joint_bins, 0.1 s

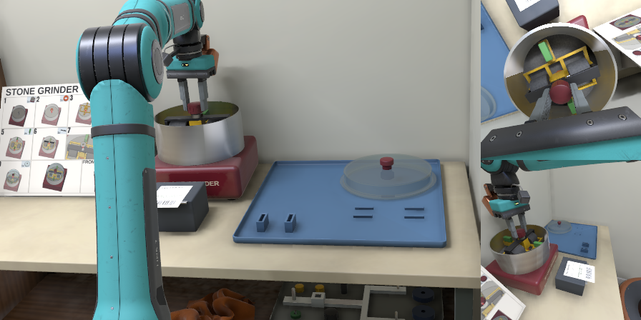R joints 15 18 76 0 86 17, 813 -205 969, 0 1 -100, 54 84 0, 37. Camera -726 -94 1369, 93 -13 -34, -17 -98 -11

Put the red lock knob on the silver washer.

128 128 128 128 128 170 63
